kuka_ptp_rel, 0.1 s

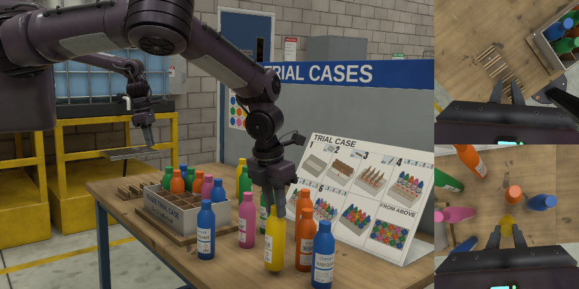R joints 103 54 -124 86 -56 4 -65, 566 -347 979, 20 3 -98, 14 -99 0, 25. L joints 111 71 -123 103 -64 4 -93, 488 356 1017, 17 -12 -98, -57 -82 0, 18. Torso joints 835. Base. Camera 73 -1027 1290, 44 88 -19, 89 -45 1

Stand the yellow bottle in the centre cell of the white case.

R: PTP_REL {A1 2.46, A2 0.44, A3 1.15, A4 1.16, A5 -3.15, A6 0.74, A7 0.45}
R: GRIP(20.3)
